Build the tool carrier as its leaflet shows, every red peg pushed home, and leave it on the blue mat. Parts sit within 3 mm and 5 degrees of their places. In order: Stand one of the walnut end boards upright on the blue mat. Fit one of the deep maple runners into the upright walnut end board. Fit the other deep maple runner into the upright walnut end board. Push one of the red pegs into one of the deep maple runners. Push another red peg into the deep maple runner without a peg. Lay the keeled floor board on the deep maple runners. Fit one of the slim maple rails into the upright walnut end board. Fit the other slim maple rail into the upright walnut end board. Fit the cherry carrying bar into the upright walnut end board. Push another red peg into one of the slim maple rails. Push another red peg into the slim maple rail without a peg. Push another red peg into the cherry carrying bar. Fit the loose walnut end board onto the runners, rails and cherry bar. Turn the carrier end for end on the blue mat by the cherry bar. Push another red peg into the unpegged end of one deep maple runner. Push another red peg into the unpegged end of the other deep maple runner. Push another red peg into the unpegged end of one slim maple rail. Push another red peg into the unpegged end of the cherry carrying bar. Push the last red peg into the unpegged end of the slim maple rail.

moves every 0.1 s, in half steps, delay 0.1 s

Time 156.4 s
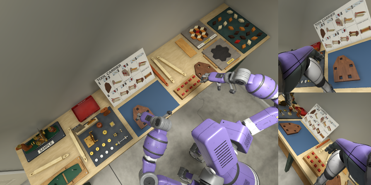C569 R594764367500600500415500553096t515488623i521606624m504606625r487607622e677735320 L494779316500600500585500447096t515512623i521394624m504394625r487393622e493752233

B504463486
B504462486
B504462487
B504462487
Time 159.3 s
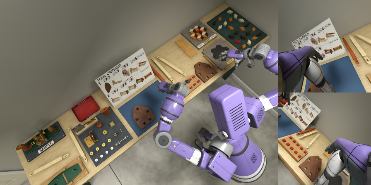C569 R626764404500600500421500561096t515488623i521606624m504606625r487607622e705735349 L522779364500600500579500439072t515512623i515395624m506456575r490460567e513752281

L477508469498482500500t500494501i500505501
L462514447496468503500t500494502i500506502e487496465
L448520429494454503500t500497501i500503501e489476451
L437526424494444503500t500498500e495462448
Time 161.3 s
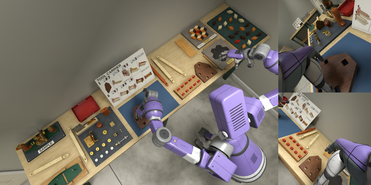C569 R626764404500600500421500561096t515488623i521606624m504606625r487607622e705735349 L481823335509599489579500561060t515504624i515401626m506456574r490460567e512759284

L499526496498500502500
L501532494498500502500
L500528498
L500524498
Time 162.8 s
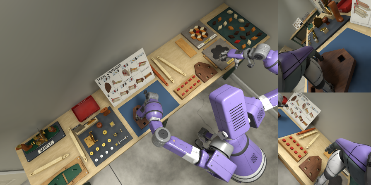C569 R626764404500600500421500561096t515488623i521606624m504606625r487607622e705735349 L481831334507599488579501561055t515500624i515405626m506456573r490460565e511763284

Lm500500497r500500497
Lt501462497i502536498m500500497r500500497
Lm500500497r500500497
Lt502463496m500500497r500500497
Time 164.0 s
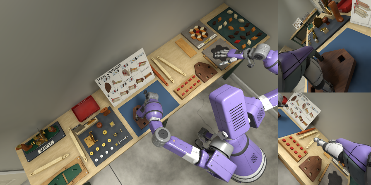C569 R626764404500600500421500561039t573591581i526639602m504650606r483638604e705735349 L481831334507599488579501561053t515499624i515406626m506455563r490458556e511763284

Rt492502501i497493507m499495505r500498501
Rt494488509i491463523m499456522r501475515
Rt488474512i492431525m500410508r503431514
Rt478462507i496423513m502406469r506408479
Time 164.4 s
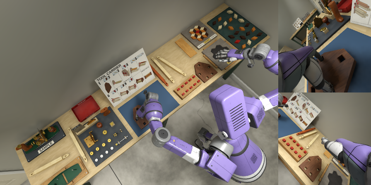C569 R626764404500600500421500561011t556593583i520617619m504623622r484624613e705735349 L481831334507599488579501561054t515499624i515406626m506455563r490458556e511763284

Rt469459496i499450501m503441450r506430453
Rt476469492i499479497r504471456
Rt486482496i499494499r501495480
Rt494494499m500500496r500499493
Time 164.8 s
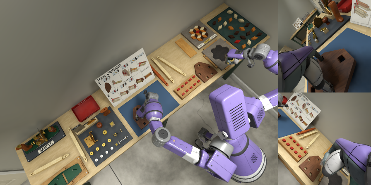C569 R626764404500600500421500561000t526549582i517554626m506543577r490540572e705735349 L481831334507599488579501561054t515499624i515406626m506455563r490458556e511763284

Rt497497499i501494498r500500495
R498502502
R497504505498500502500t499499498r500501498
R493510509499498504500i500498500e503520520
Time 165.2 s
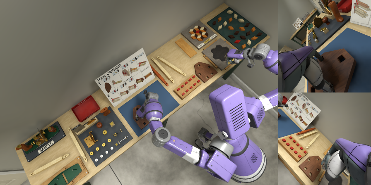C569 R626764404500600500421500561000t521544581i517548624m506544574r490540566e705735349 L481831334507599488579501561054t515499624i515406626m506455563r490458556e511763284

R488514514497498508500e504532532
R481522521495498511500i499500500e502538542
R473526524495496511500i500501500e497542551
R463530525493494511500e493552562
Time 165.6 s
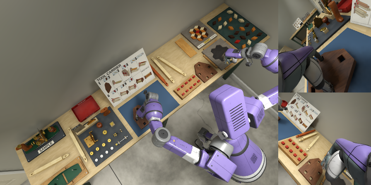C569 R623767408494600497420497560000t521544580i517547624m506544574r490540566e705741355 L481831334507599488579501561054t515499624i515406626m506455563r490458556e511763284

R451532525494492513500e485558569
R439536525494492515500e476564574
R426536522494490515500i500502501e466566577
R413538516494488515500e453568581
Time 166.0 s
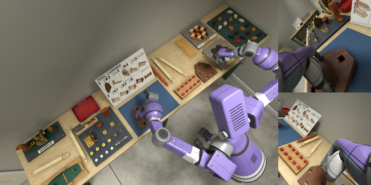C569 R612774413485598492417492556000t521544580i518546624m506544574r490540566e702752369 L481831334507599488579501561054t515499624i515406626m506455563r490458556e511763284

R402534510494488513500e444564579
R389530500496486513500e430560578
R379524489498484512500
R371520476500482512500
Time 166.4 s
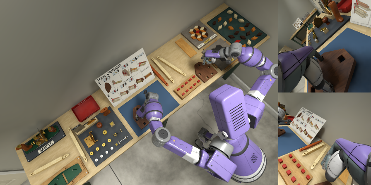C569 R593780414477596487414487549000t521544580i518547624m506544574r490540566e690765386 L481831334507599488579501561054t515499624i515406626m506455563r490458556e511763284

R368512466501482510500e398540563
R364506453505480509500e384526555
R366496440507480509500e387514542
R373494431507480509500e383510533
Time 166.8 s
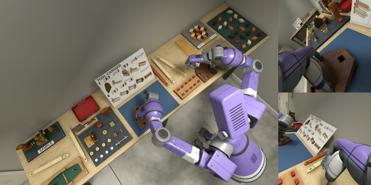C569 R562783406473595484409480535000t521544580i518548624m506544574r490540566e669774399 L481832334507599488579502561054t515499624i515406626m506455563r490458556e511763284

R382488426509482509500e390502522
R392488420511482507500e391496513
R404484419511482507500e402492506
R416484419511484507500e409486499
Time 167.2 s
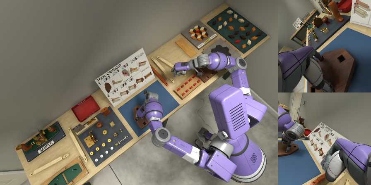C569 R538781390470595486406474521000t521544580i518548624m506544574r490540566e645775404 L481831334507599488579501561054t515499624i515406626m506455563r490458556e511763284

R429484425511486507500e423486495
R442486435511488507500e432488491
R454488444509490505500e442488490
R468490456506494503500e458490492
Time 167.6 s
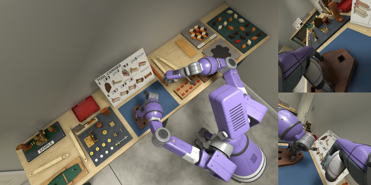C569 R525778377468594490405469510000t521544580i518548624m506544574r490540566e627772403 L481831334507599488579501561054t515499624i515406626m506455563r490458556e511764284

R480494471505496503500e475490493
R490498483
hold
R500502498
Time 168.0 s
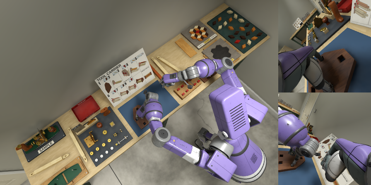C569 R520777370467594492406467506000t521544580i518548624m506544574r490540566e621770402 L481831334507599488579501561054t515499624i515406626m506455563r490458556e511763284

hold
hold
R500500500500498500500 L500478500
L500456500
L497438505502502502500
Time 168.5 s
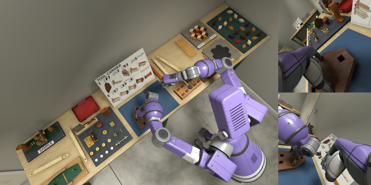C569 R520777370467594492406467505000t521544580i518548624m506544574r490540566e621770402 L481829334507599488579501561054t515499624i515406626m506455563r490458556e511763284

L491430511506508503500
R500498500 L476432530517520508500e502458484
L463438550528532514500
L458446560537538517500
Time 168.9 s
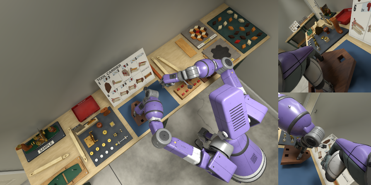C569 R520777370467594492406467505000t521544580i518548624m506544574r490540566e621771402 L479817338504600494583500556054t515499624i515406626m506455563r490458556e512756282

L460452562541542516500
L467456563542542514500
L477462564542542512500
L491470564544542508500e486506458
